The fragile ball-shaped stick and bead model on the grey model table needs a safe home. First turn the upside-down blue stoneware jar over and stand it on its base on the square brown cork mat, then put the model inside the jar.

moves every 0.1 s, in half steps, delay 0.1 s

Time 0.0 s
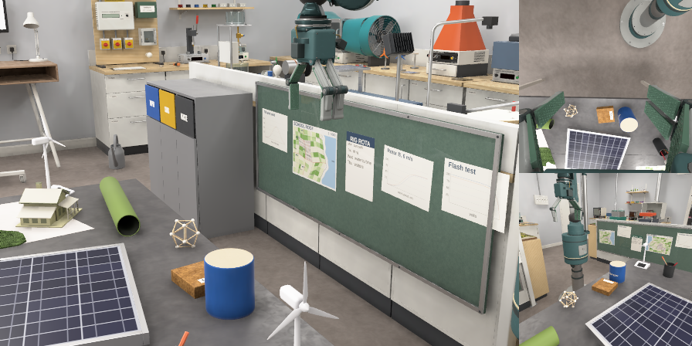C516 R534562617500600500547500412164e674421578

hold
R495504490502498500500
R485512475504494498500
R474520458508488495500
R466528445511482493500
R459534430513480493500
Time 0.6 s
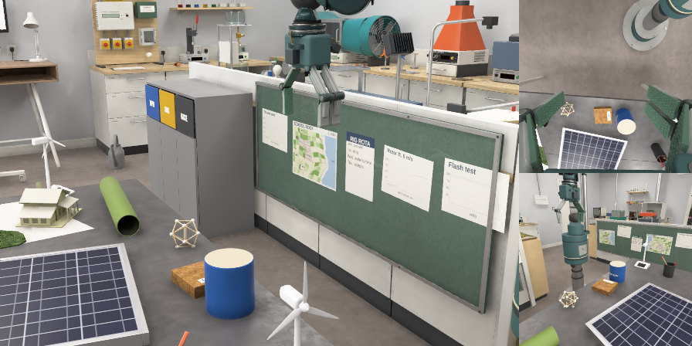C516 R530565611502600505553503415164e670422578

R452540420513478493500
R451544416513476493500
R449544417513476493500
R452544418513476493500
R452544418511476493500
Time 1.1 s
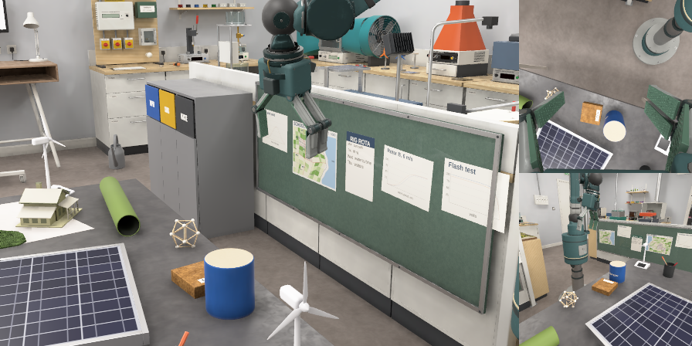C516 R517577589507597521571510430164e652425574

R452548418511476493500
R452548420513476493500
R452550420513476493500
R452550420513476491500
R452552420515474490500
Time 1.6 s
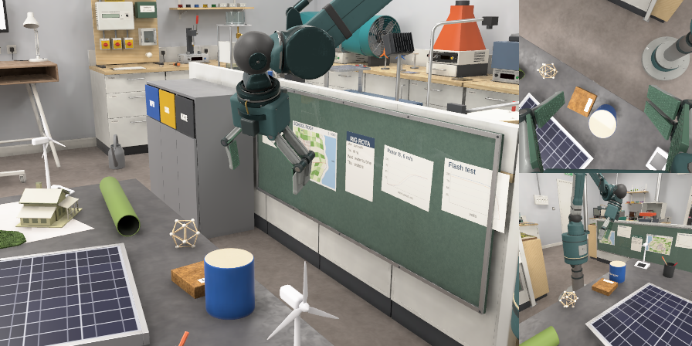C516 R504590567508593537586513450164e630433563

R452554422517472490500
R456554426517470490500
R459554432517470490500
R464552439517472492500
R464550445517472492500
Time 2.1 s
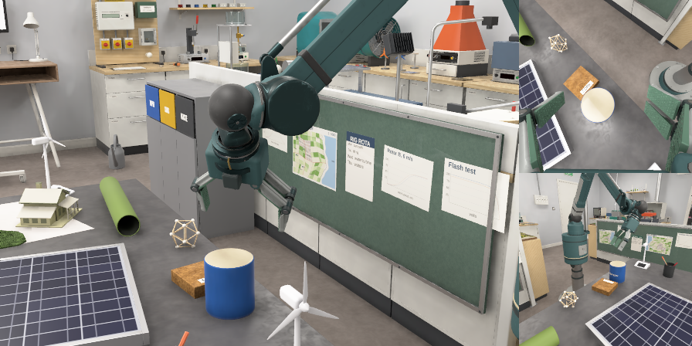C516 R492605547504584555597510478164e609447547

R473546454517470490500
R478544464517470490500
R483538476515474492500
R490528485512480495500
R495518494508486495500
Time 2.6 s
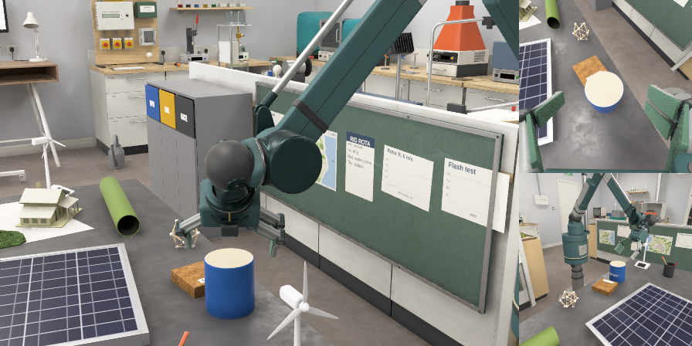C516 R485617536495573568600502505164e597460533

R500512498506490497500
R500508498504494500500
hold
hold
hold
hold
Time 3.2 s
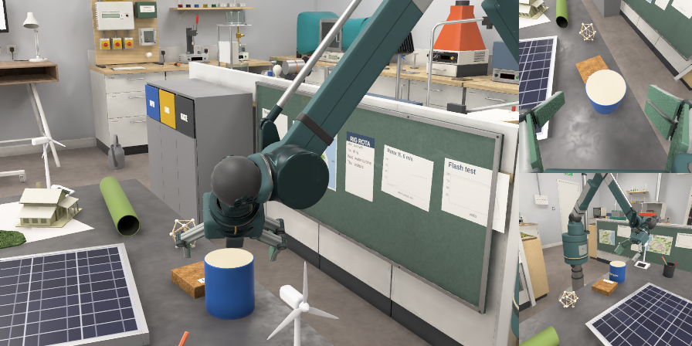C516 R485620536491571570599501512164e596463530

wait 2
R499520510
R498542522
R495560531
R495568533
R493570535
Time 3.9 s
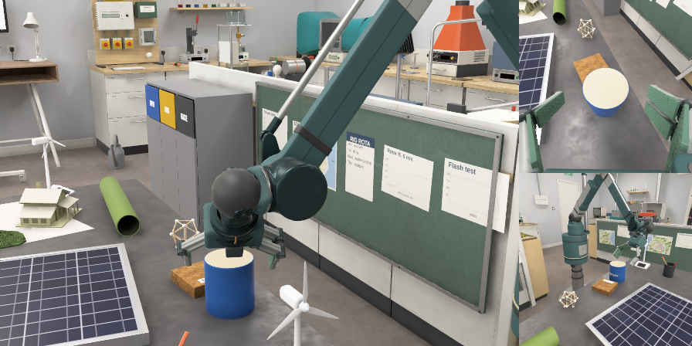C516 R485628540491570570599501512164e591467530

R497564532498500498462
R499552526
R498536516
R499518510500500500500
hold
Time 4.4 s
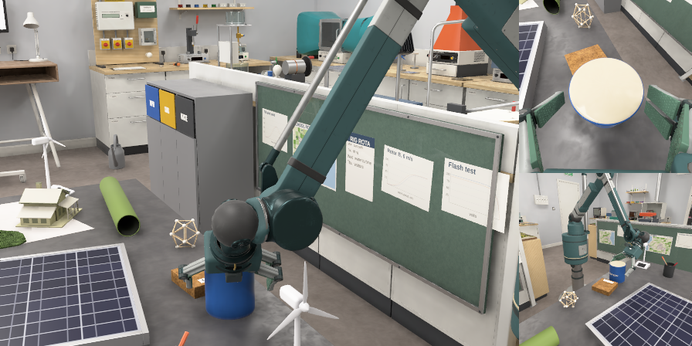C516 R484643548491571570599500512163e583475531

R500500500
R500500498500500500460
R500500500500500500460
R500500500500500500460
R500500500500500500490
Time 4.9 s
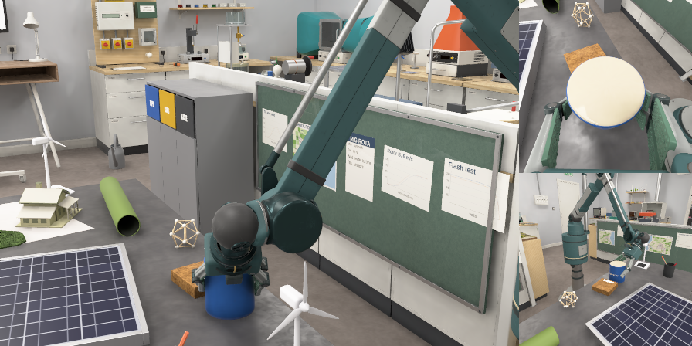C516 R484644548491570570599500512110e582476531

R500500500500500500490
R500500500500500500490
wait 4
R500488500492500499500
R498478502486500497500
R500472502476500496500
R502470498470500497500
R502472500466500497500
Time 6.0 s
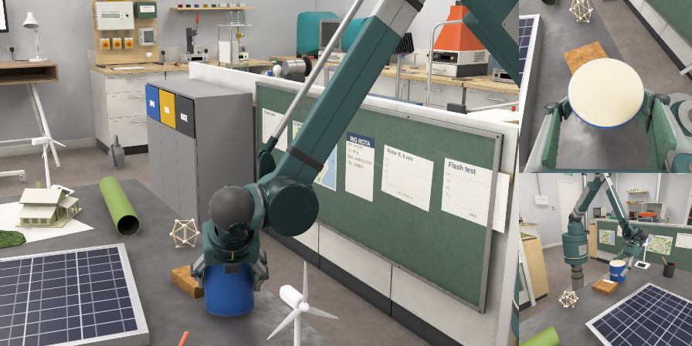C516 R483641548493578563599499512111e586470536

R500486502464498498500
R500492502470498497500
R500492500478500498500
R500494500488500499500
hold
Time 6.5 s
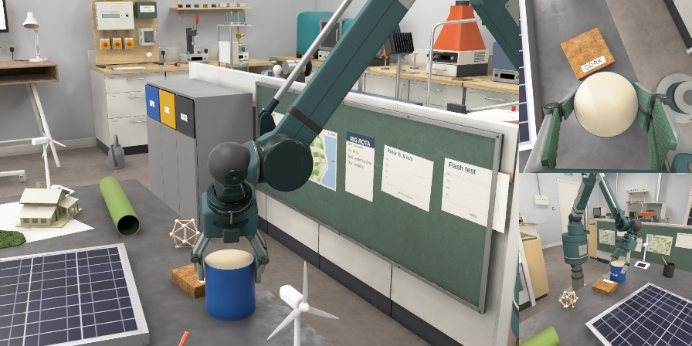C516 R483636548495591540599500512112e593460547

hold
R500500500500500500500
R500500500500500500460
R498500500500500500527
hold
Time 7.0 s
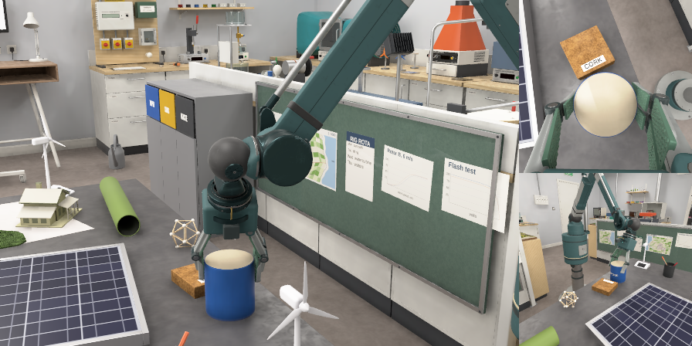C516 R484636549495592538599500512108e593459548

hold
R500500500
hold
hold
R500502498
R500504496506500501500
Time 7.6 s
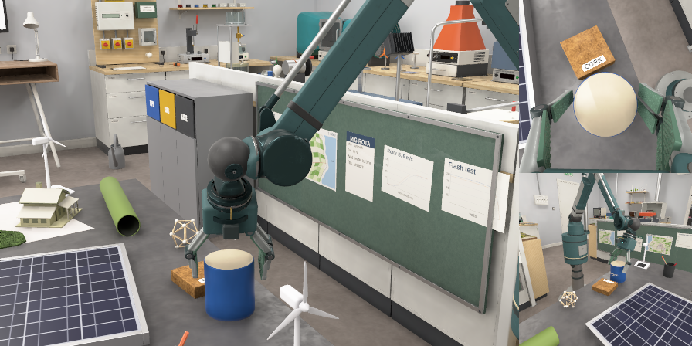C516 R484636549495592538599500512136e593459548

R502508496512500503500
R501512494520500502500
R501516494524500502500
R501522492528500503500
R502522496530500503500
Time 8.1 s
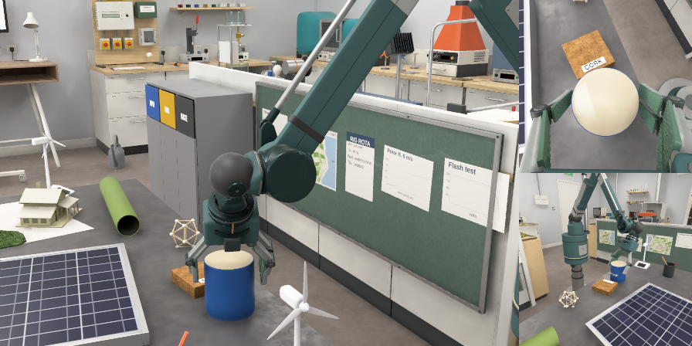C516 R484639547494587550599500512136e590464542

R500520496528500503500
R500514498524502502500
R500510498518502502500
R500510500512500501500
R500504502508500499500
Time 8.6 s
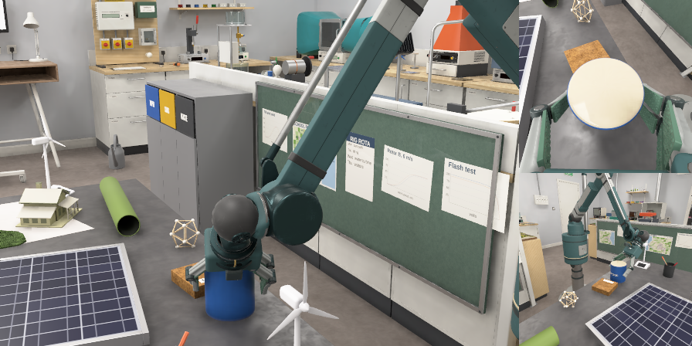C516 R484644546491573568599500512136e584474532

R500502500
hold
R500500500500500500460
R500500500500500500460
R500500500500500500460
hold
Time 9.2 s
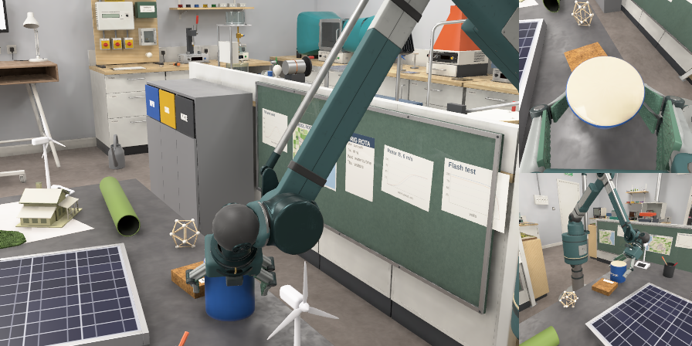C516 R484644547491571570599500512136e583476530

hold
R500500500500500500460
R500500500500500500460
R500500500500500500490
R500500500500500500490
R500500500500500500490
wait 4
R500488502492500499500
R500478502486500497500
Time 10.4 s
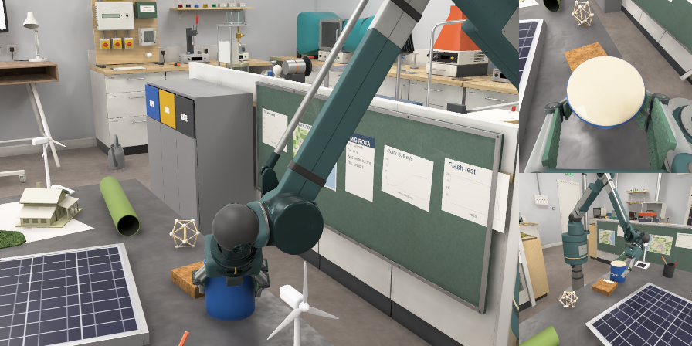C516 R484644546491571570599500512108e583476530

R502472502476502496500
R500470498470500497500
R500470500466500497500
R500476500468500499500
R500482502474498499500
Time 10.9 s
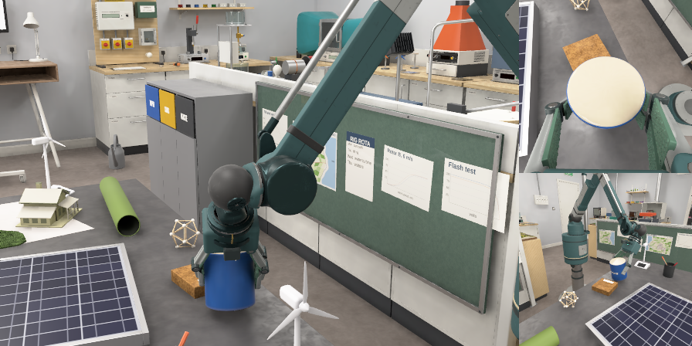C516 R484638546494585552599499512108e590464540

R502484500480498498500
R500490500488500499500
hold
hold
hold
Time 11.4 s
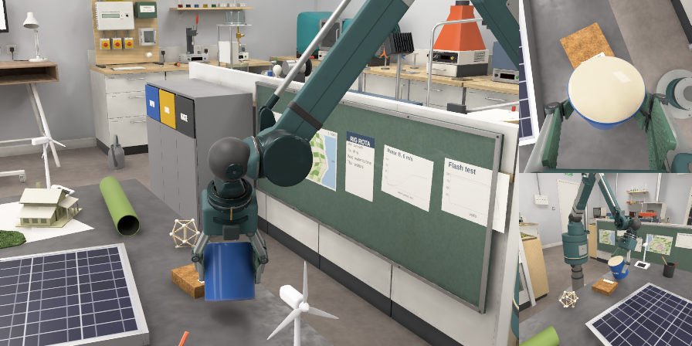C516 R484636547495593537599500512108e594459547

R502492500492498499500
R502490500482496498500
R500488502474496497500
R500488502469494495500
R500488502465494495500
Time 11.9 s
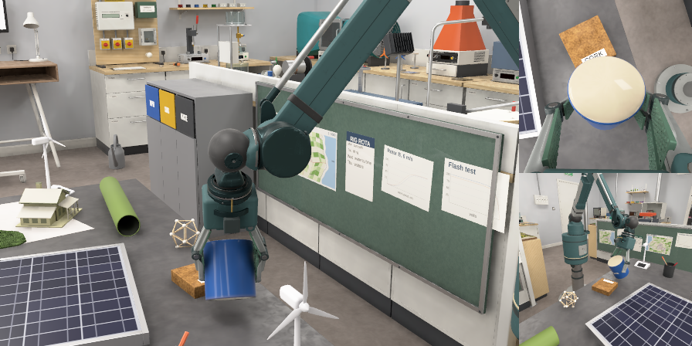C516 R484635547496596526599500514108e595457552

R500490502463494496500
R498494504465494493500
R500496502465494493500
R500498502465494493500
R500500502465494491500
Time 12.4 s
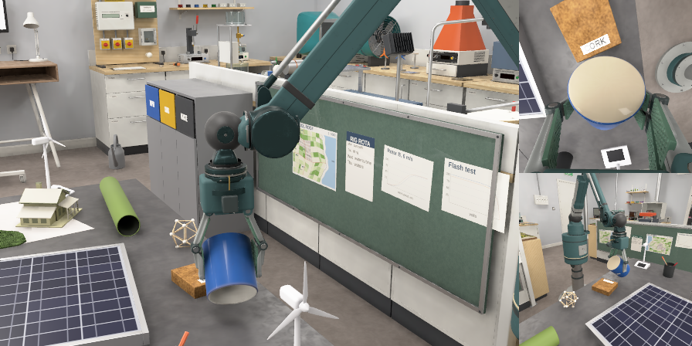C516 R484635547502600493598500521108e595455563

R498504502465494491500
R498508504465494491500
R500508504465494489500
R498512502465494489500
R498516502465492489500
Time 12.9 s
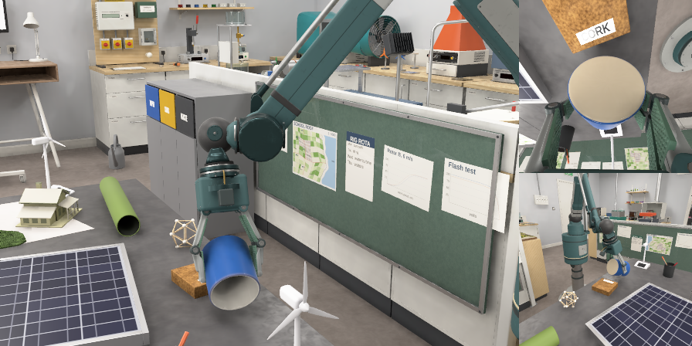C516 R484637547511592461596500526108e587462575

R498516502465492489500
R498516502469494489500
R500514504475496490500
R500512502481496494500
R500512502487498495500
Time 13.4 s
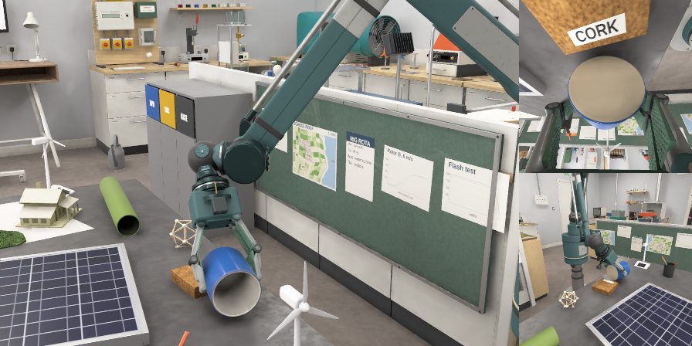C516 R484642547521575437595500532108e574476584

R500512502
R500510502
hold
R500502502
hold
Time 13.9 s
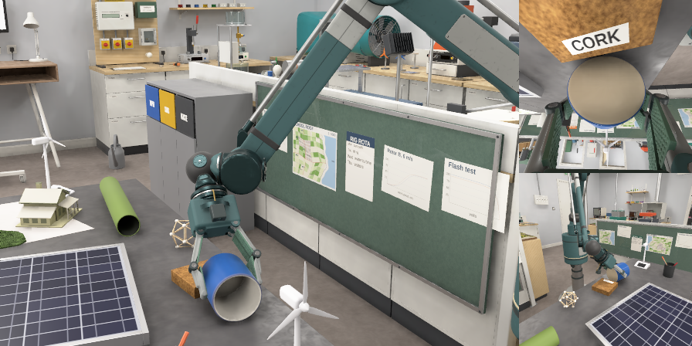C516 R484646547523571434594500533108e571481586

hold
R500504500498500500526
hold
hold
hold
hold
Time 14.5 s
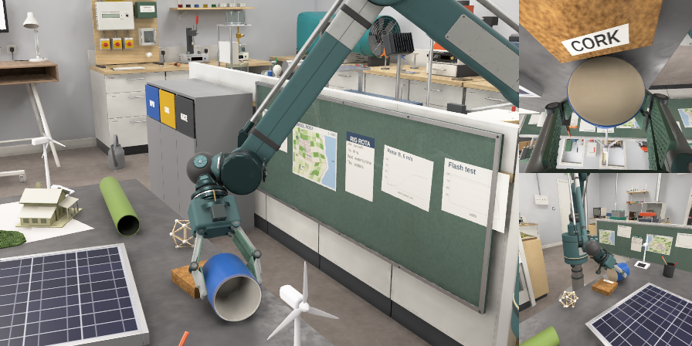C516 R484646547523571433594500533108e571481586

hold
R500500500502500500500
R500500500508500501500
R500498498515500505500
R500498498523500510500
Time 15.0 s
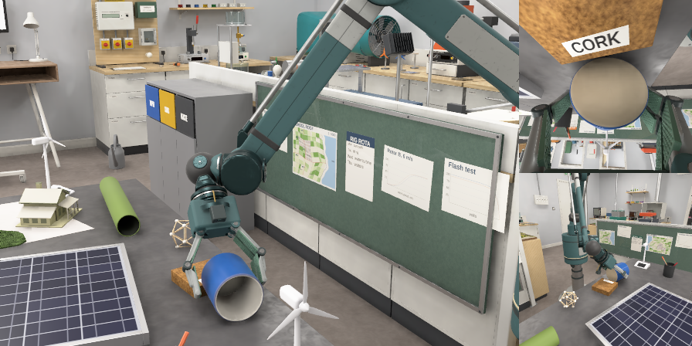C516 R484646547523572435594500533134e571481586

R500500500529500511500
R502500498533500513500
R500500498535500513500
R500498498537500512500
R500498500538500514500
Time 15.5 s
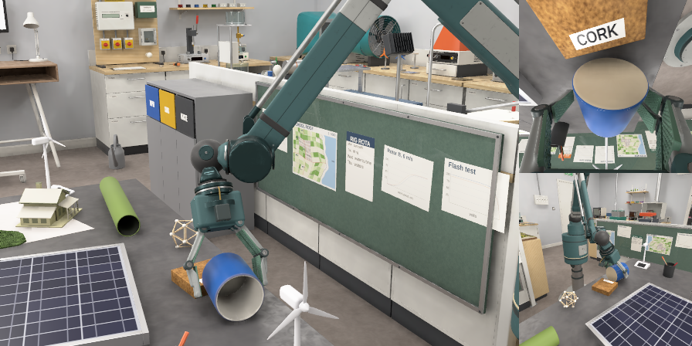C516 R484646547516588456594500533134e579470577

R502498498538500514500
R502500500536500515500
R500500500535500513500
R500498500537500512500
R500500498538500514500
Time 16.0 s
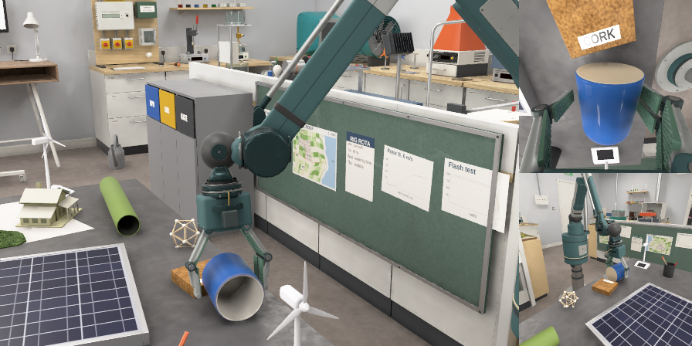C516 R484646547505599486594500533134e587462566

R500500498538500514500
R500500498537500512500
R500500498537500512500
R500500500538500514500
R500500498535500513500
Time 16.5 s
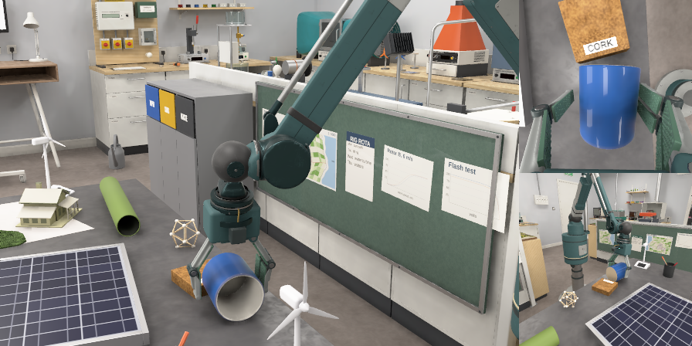C516 R484646547494598519594500533134e591460553

R500500498535500513500
R500500500537500512500
R500502500537500512500
R500502498535500511500
R500500498533502511500
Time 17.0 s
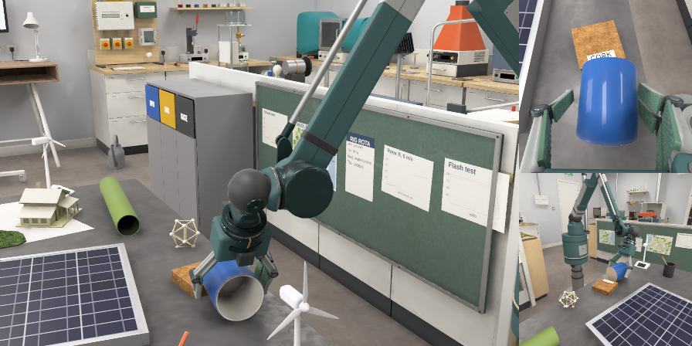C516 R484646547482586548594501534134e589465540

R500500498529502509500
R500500500521500506500
R500500500515500505500
R500500500
hold
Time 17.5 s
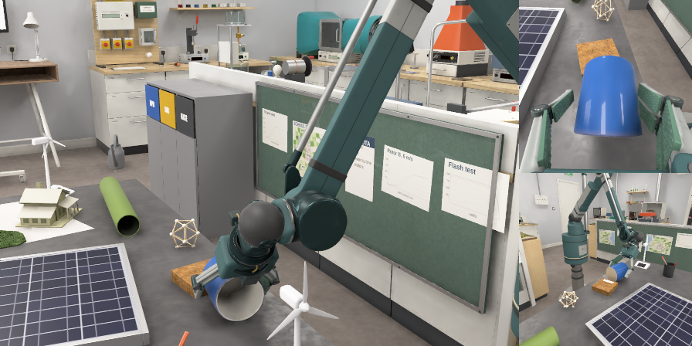C516 R484646547476572565594501534134e586472531

hold
R500502500502500500460
R500500500502500500460
R500500498500500500460
hold
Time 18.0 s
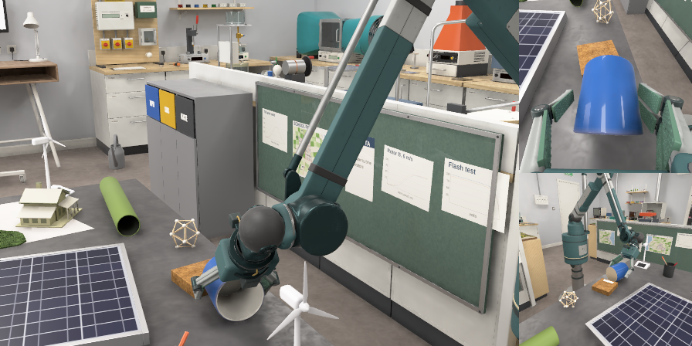C516 R484646547476570567594500534134e585473530

R500502500500500500460
R500502500498500500490
R500502500498500500490
R500502500500500500490
hold
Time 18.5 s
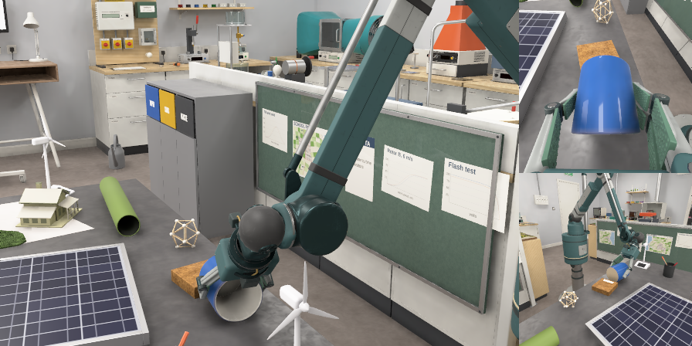C516 R484646547476571567594500533109e586473530

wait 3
R500490500494500497500
R500476500485500495500
R500466502477500492500
R500462502471500491500
R500458500469500491500
